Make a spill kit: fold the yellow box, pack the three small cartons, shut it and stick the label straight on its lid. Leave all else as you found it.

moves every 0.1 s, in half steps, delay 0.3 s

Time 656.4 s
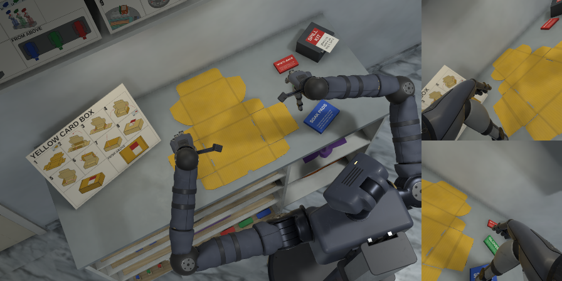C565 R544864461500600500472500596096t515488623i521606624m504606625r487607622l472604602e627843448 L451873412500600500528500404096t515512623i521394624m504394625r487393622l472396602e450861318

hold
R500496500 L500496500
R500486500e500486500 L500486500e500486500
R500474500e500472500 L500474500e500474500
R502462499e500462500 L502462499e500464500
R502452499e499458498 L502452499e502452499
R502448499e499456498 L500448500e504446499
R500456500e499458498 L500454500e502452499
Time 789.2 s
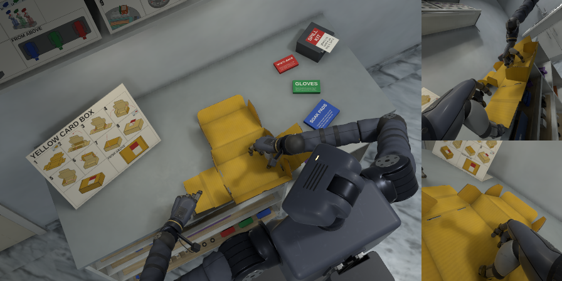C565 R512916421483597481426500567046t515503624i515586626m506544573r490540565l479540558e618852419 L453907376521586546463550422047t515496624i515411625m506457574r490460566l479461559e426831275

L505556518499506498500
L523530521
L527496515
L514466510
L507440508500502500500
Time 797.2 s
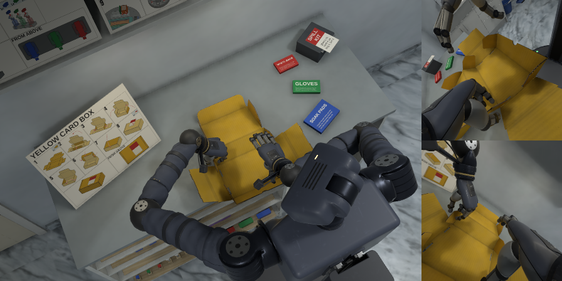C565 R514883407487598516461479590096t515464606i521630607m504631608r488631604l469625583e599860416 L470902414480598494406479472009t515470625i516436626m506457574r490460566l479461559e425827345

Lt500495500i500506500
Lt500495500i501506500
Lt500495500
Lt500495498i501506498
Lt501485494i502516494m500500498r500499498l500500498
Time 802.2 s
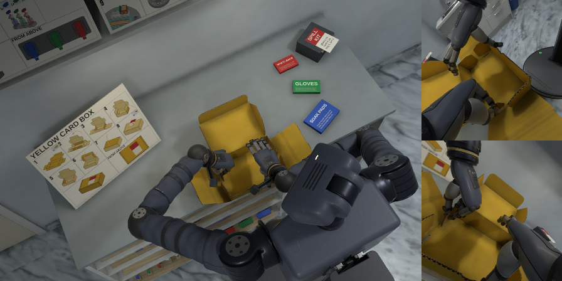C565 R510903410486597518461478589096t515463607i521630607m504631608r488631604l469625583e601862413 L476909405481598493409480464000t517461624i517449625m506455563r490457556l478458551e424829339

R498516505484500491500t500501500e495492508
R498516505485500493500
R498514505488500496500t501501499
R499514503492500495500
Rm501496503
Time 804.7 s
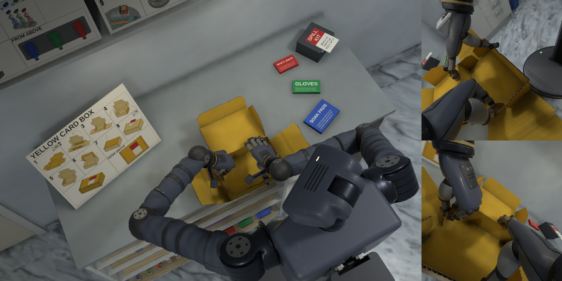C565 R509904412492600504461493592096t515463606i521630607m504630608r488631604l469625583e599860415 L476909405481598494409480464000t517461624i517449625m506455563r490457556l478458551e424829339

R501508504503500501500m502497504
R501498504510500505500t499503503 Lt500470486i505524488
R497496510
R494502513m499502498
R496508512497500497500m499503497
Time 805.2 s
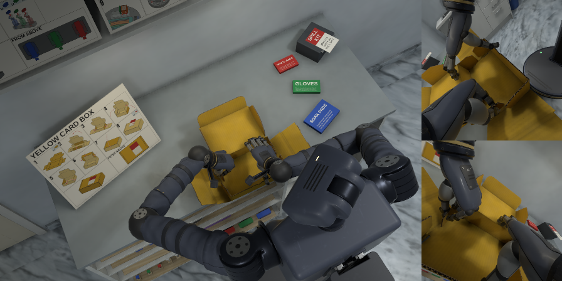C565 R509904412491599507461490592096t515463605i521630607m505628610r488631604l469625583e599860415 L476910405481598494409480464000t517461624i517449625m506455563r490457556l478458551e424829339

R498512507492500495500t500503502m499503497e497492508
R498518507490500495500
R500520506488500496500m499502499
R502516506490500495500
R501514504t500503503m499499502
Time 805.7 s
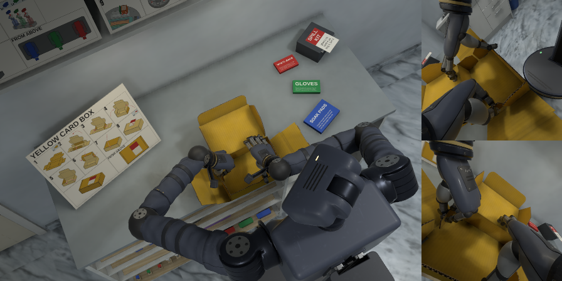C565 R508904413492600505461493592096t515464606i521630607m505630608r488631604l469625583e599859416 L476909405481598494409480464000t517461624i517449625m506455563r490457556l478458551e424829339

hold
Rt500503503m499497503
Ri500499500m499496503 Lt499477490i504519491
Rm499495504 Lt499492498i501507498
Lt500501500i500499500
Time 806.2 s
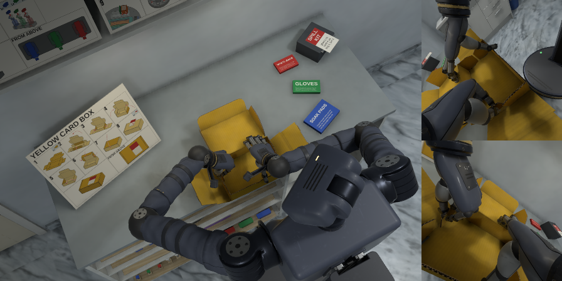C565 R508905413493600501460496592096t515463606i521630607m504634606r488631604l469625583e599859416 L476909405481598494409480464000t517461624i517449625m506455563r490457556l478458551e424829339

Ri500499501m499494504 Lt500502500i500498500
Rm499494504 Lt500502499i499497499
Rm499493504 Lt501502499i499491501
R503512501m499492505 Lt499510499i498483499m500501505r500502504l500501504
Rm499491505 Lt499519500i499477500m500500505r500501503l500501503
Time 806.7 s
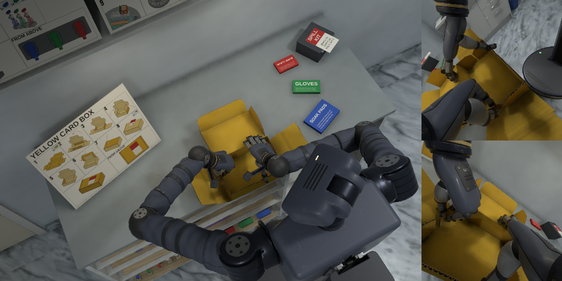C565 R508905414493600501460497592096t515463606i521630606m504633606r488631604l469625583e599859416 L476910404481598493409480465000t516466625i517450625m506455563r490457556l478458551e424829339

Rt500503502 Lm500502506r500502506l501502506
Rm499490505 Lt500509500i500490500m500500506l500501503
Ri500498502m499489506 Lt500502500m500500506r500500504l500500503
Lr500500502l500500502
Rm499488506 Lr500500502
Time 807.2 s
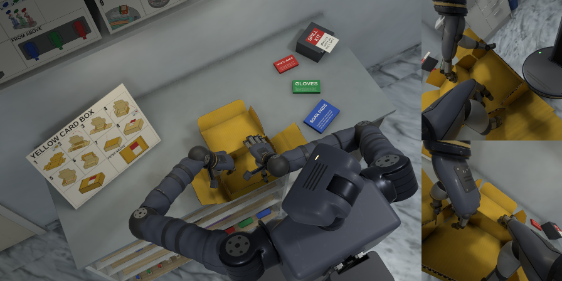C565 R508905414493600500460497592096t515463606i521630606m504634607r488631604l469625583e599859416 L476910404481598493409480465027t516483624i515425625m506457569r490459561l478460556e424829340

Rt500504503 Lr500500502
Rm499488506 Lr500500502l501500501
Rm499487506
Lr500501501
Rm499487506
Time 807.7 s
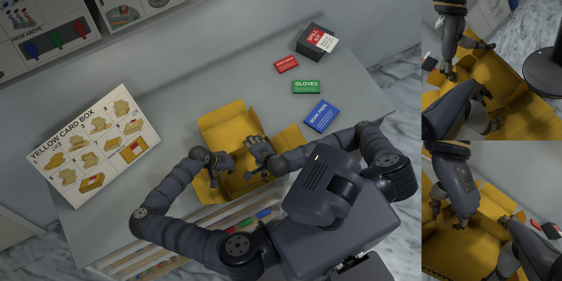C565 R508905414493600501460496592096t515463605i521630607m504633607r488631604l469625583e599859416 L476910404481598493409480465028t516483624i515423625m506456574r490459565l478461559e424829340

Rm499486506 L498494501
Ri501499500 L498456501
L496416501
Rm500486507 L485402493502498495500
L469412480504498488500
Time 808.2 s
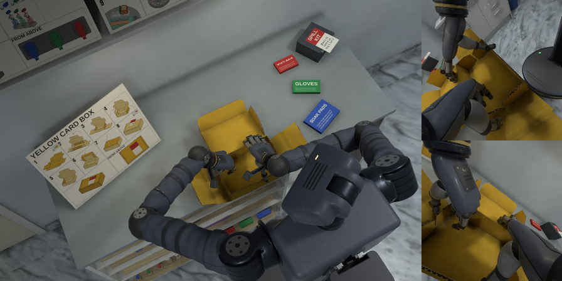C565 R508905414493600501460496592096t515463605i521630607m504632607r488631604l469625583e599859416 L476909404481598493409480465028t516483624i515423625m506456574r490460566l479461559e424829339

Rm499486507 L443440462509496477500
L422468446512494470500
Ri499500500m499485507 L410482438512494465500
Rt499504504i499501500 L410484438512494465500
L411488440514492465500
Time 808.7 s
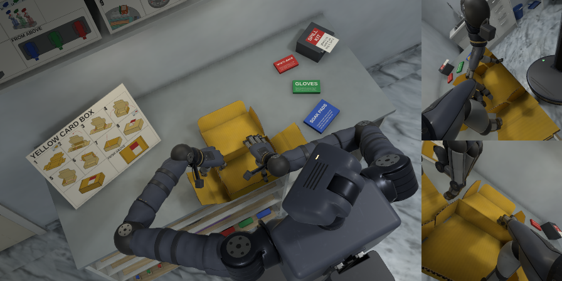C565 R508905414493600501460496592096t516463605i522629607m504631608r488631604l469625583e599859416 L468887398493600498408493462028t516483624i515423625m506456574r490460566l479461559e417820327

Rt499504503 L416492442514494465500
L432506455515496466500
Rt499504503 L451522472515496466500
L472540487514498465500
L488550496515500466500
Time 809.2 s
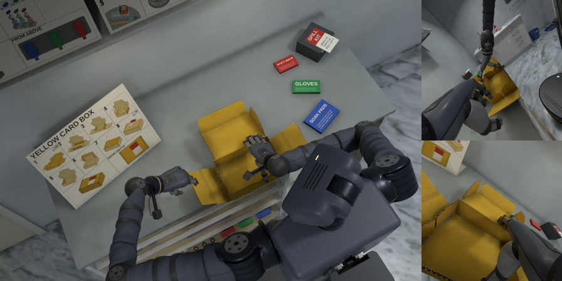C565 R508905414493600501460496592096t515463606i521630607m504631608r488631604l469625583e599859416 L446883382524596512413527458028t516483624i515423625m506456574r490460566l479461559e414816298

L496552500517500466500
Rm500486506 L496556500516500468500e515556535
L496568500513500473500
L496574501509500479500
L501550502
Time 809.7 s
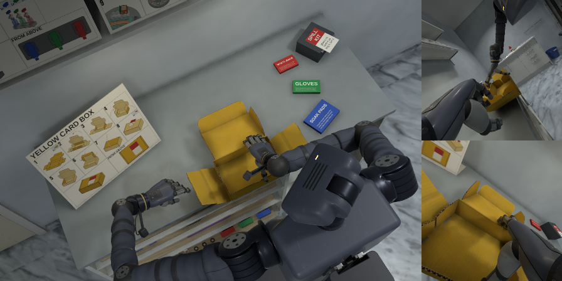C565 R508905414493600501460496592096t515463605i521630607m504630608r488631604l469625583e599859416 L442894379553580527428560464028t516483624i515423625m506456574r490460566l479461559e417826299

L501518502
hold
L501500502500500500500
hold
L503502503
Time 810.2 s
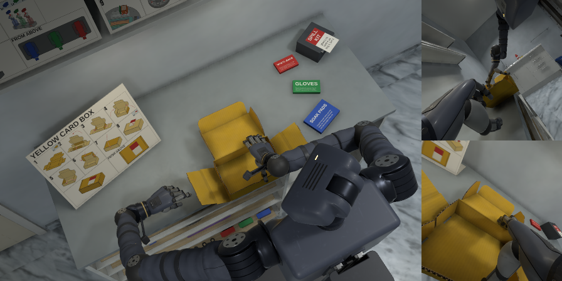C565 R508905414493600501460496592096t515463605i521630607m504630608r488631604l469625583e599859416 L442905379562572531436570468028t516483624i515423625m506456574r490460566l479461559e422839307

L524500512
Rm499487505 L546496521499500498500
Rt500505504 L557482525500500500500
Rm500487505 L558470527500500504500
L558468527498500505500
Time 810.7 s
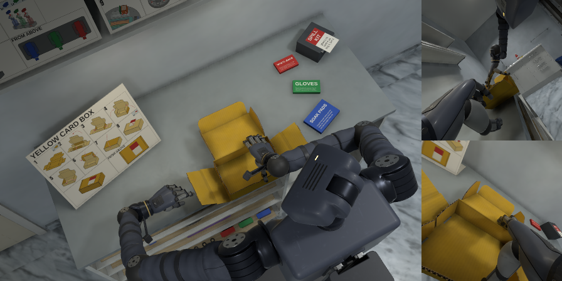C565 R508905414493600501460496592096t515463605i521630607m504630608r488631604l469625583e599859416 L445905381563571531436570468028t516483624i515423625m506456574r490460566l479461559e422839307

L558470529
L561478530
Rm500489506 L563488530501500497500
L563500530
L561512530
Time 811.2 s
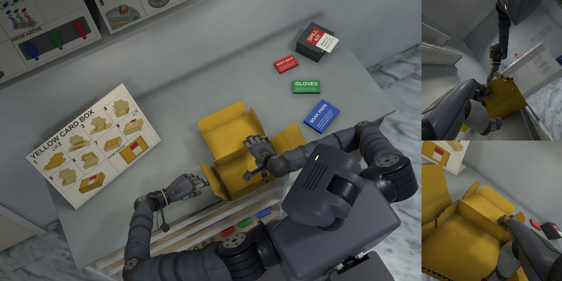C565 R508905414493600501460496592096t515463606i521630607m504629608r488631604l469625583e599859416 L461898388561573530435568467028t516483624i515423625m506456574r490460566l479461559e420836305

Rm500489505 L556520530497500508500
L549526526490500519500i499498501
L533520519487500527500
L519514512484500532500
Rm500490505 L509510507483498534500i500499500
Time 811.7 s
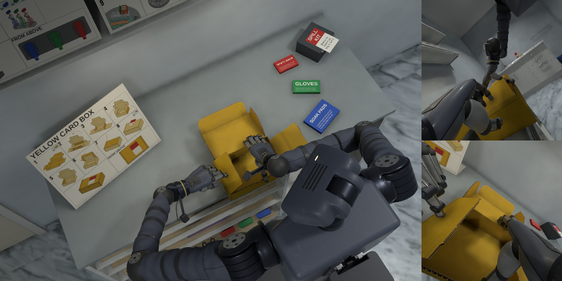C565 R508905414493600501460496592096t515463606i521630607m504630608r488631604l469625583e599859416 L477899396559575529433566467027t516483624i515426625m506456574r490460566l479461559e422840310

L509508507483500534500t499500500
L509510507483500534500i501500500e484446549
L509510507483500534500e488442558
L507510506483500534500i500502500
L507512506483500534500i500502500
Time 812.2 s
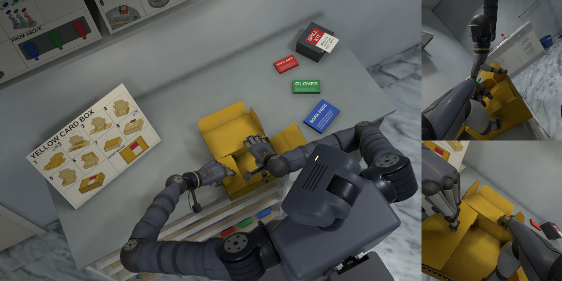C565 R508905414493600501461496592096t515463606i521630607m504630608r488631604l469625583e599859416 L481903398534593517417538459029t515483625i514421626m506456574r490460566l479461559e419832317

Rt500505504 L507514506481500535500
Rm499490505 L504516505481500533500
L504518505482500532500i500501500e525450578
L503518503484500532500e528478562
L501510502489498521500e518490536
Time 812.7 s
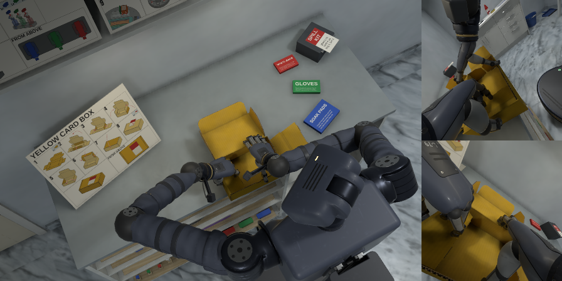C565 R508905414493600501460496592096t515463606i521630607m504630608r488631604l469625583e599859416 L482906398503600502410503456029t515484625i515423626m506456574r490460566l479461559e418815336

Rm499491504 L499504503
hold
hold
L497504503500500504500t500495500
L497506503497500508500e505506507
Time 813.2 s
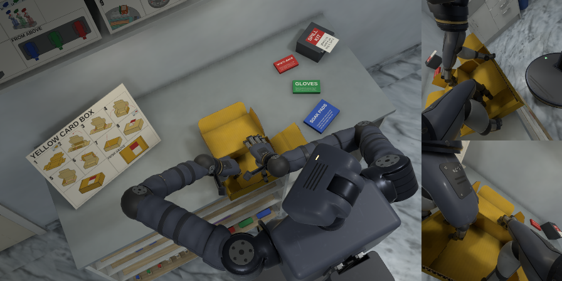C565 R508905414493600501460496592096t515463606i521630607m504630608r488631604l469625583e599859416 L482908398485599492412483456029t515484625i515423625m506456574r490460566l479461559e423808349

L496506501495500508500t500495500
Rm500490505 L494506500497500508500t501494499i501508499e503512501
L494504500498500505500t501494499i501509499m500500499r500500498l500500499
L494502500t501494499i501510499m500500498l500500498e496514489
L493500498t500495499m500500497r500499498e494516485
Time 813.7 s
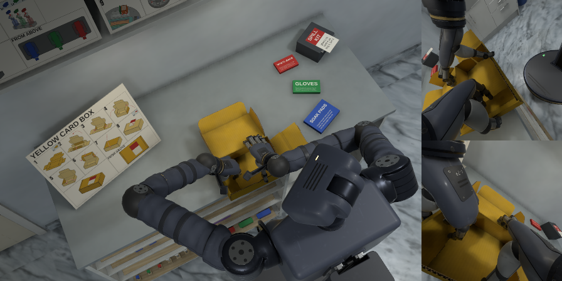C565 R508905414493600501460496592096t515463606i521630607m504630608r488631604l469625583e599859416 L481909398480597490413478456025t515480625i515423626m506456574r490460566l479461559e424808350

L493500498t500494499i501507499r500499498e491512482
L493500498499500498500t500494499i500507499
Rm500491505 L493498498501500497500t500496500
L491498499502500495500i500506499
L491498499502500495500t500497500i501506499
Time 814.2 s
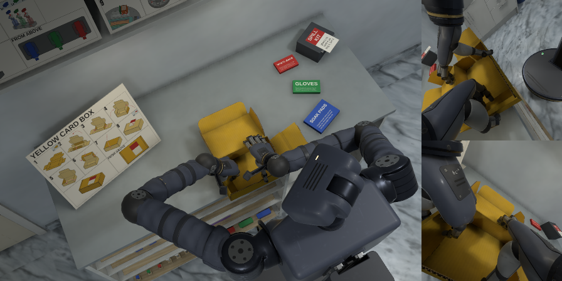C565 R508905414493600501460497592096t515463606i521630607m504630608r488631604l469625583e599859416 L480909397479597489413476456016t515474624i516430625m506456571r490459563l478461557e423812347

L493498498503500490500t500497499i501507499
Rm499490505 L492498497507500485500t500496499
L492496497511500479500
L492496497513500473500
L493498498515500471500i500506499
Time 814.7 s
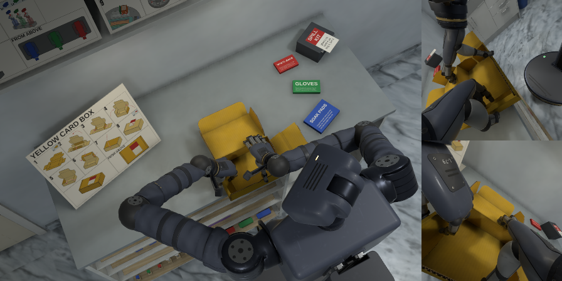C565 R508905414493600501460497592096t515463606i521630607m504631608r488631604l469625583e599859416 L479908397486599492412484456011t515470623i516432625m506456571r490459563l478461557e421813343

L491500499513500472500t500497500i500507499
L494506500509500479500t501496499i501508498m500500499r500500499l501500499
Rm499489505 L494512502506498489500t501494499i501509498
Rt499506504 L496516501504498494500t501494498i501511497
L498520501501500497500t500493498r500500499
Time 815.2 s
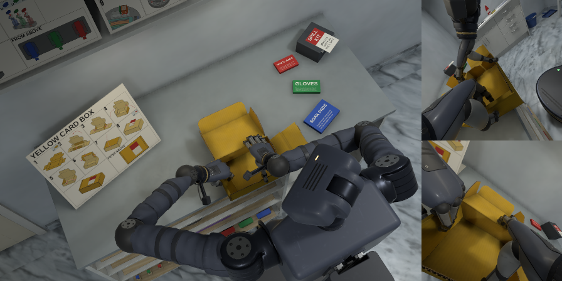C565 R508905414493600501460497592096t515463606i521630607m504631608r488631604l469625583e599859416 L478907396509599504411510455008t515468623i515433625m506456571r490459563l478461557e417820329

L496520501t500491498i501510498m500501500l500499499
L496520500t501489497i501509498m500501501
Rt499505504 Lt501487496i501509497m500501501r500499499
Li502511496m500501501l500500499
Lt501486496i502511496m500501500r500500499
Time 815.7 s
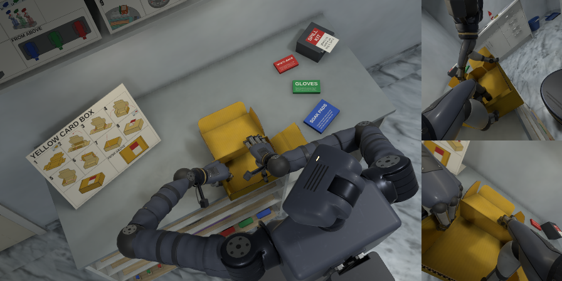C565 R508905414493600501460497592096t515464606i521630607m504631608r488631604l469625583e599859416 L478908397513599507412515456005t516468623i516439624m506455568r490459562l479460556e418824326

Rm499488505 Lt501485496i502511496r500500499
Lt501484495i501511496r500500499
Lt502483494i502512495l500500499
Lt501487496i502509497
L498512501t500496499i501503499m500500501
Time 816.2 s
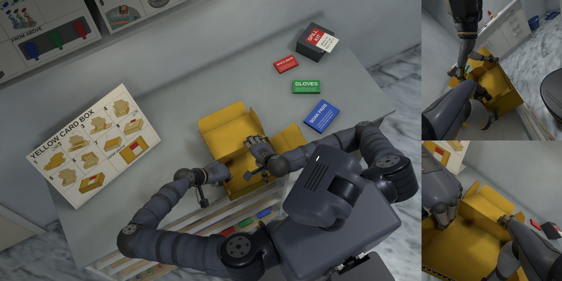C565 R508905414493600501460496592096t515463606i521630607m504631608r488631604l469625583e599859416 L478908397512599507411514456003t516466623i517443623m506454566r490459560l478460555e418824326

L498508501t500501500i500499500l500500501
L498504501t500503500i500498500
L501500502t500504500i500498500m500500501
L503494503498500501500t500504500i500499499
L506490504497500503500i500500499
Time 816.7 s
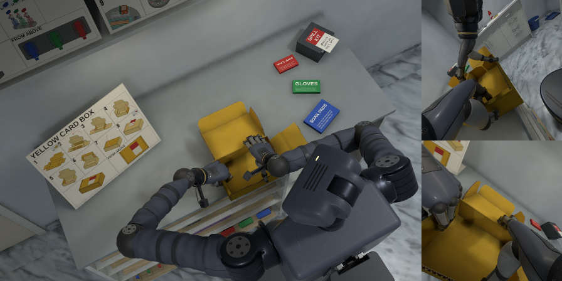C565 R508905414493600501460497592096t515463606i521630607m504631608r488631604l469625583e599859416 L478908397512599507411514456005t516467623i517440624m506454566r490459560l478460554e417824326

L506492504492500514500t500501500
L507496506488500524500
L507502506484502530500i500503499
L506506504482500532500i500504499e522450579
L506510504483500534500t500498500
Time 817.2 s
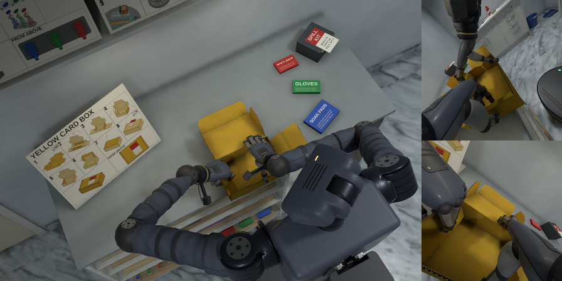C565 R508905414493600501460497592096t515463606i521630607m504630608r488631604l469625583e599859416 L479907397505600503411506455013t516472623i516435624m506454567r490459560l478460555e417821329

L504510505484500532500i500503500e529478564
Rt500505504 L501508504491500521500t500497499e517498532
L499504503e506502511
Rm500489505 Lt500496499
Li500501500
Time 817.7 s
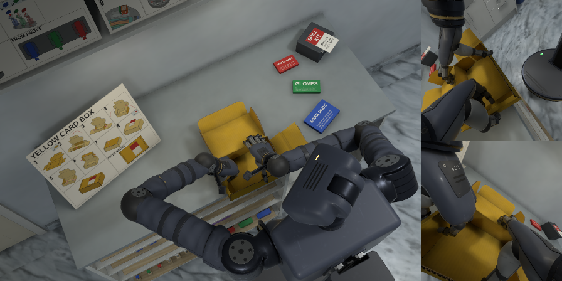C565 R508905414493600501460497592096t515463606i521630607m504630608r488631604l469625583e599859416 L480908397477597488414474457012t516473624i516438623m506454567r490459560l478460555e423810348

hold
Lt500496500i500500501m500503507r500501506l501501505
L498502501t501483496i501512497m500503505r500501504l501501503
Lt503471489i504525489m500501500r499500500l501500499
Lt503469486i505528486m500500497r500500497l501500497
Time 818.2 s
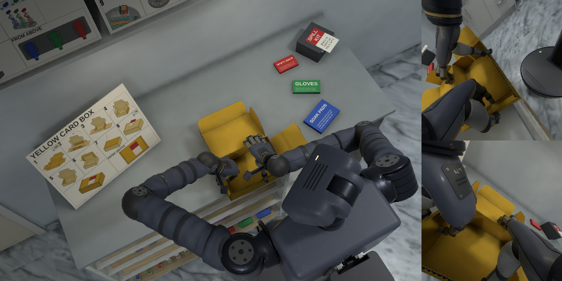C565 R508905414493600501460497592096t515463606i521630607m504630608r488631604l469625583e599859416 L479908397475596488414473457011t516472623i516438624m506454567r490459560l478460555e423810349

L501500504t503469486i504521489m500500497r500500497
Rt500506504 L501500504m500500497r500500497l500500498
L501500502t504470486m500500497l500500498
L498500501m500500497r500499497l500499498
L498500501i504521490m500500497l500499498
